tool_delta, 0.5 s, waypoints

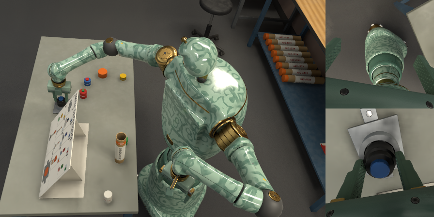R -352 1347 1145, 0 100 -1, 100 0 4, 46. L 198 1081 536, 0 100 0, -78 0 62, 110. Base. Camera 1409, 11 76 64, 99 -15 0

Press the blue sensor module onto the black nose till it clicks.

R500500515500500500526 L500500500 B500500500
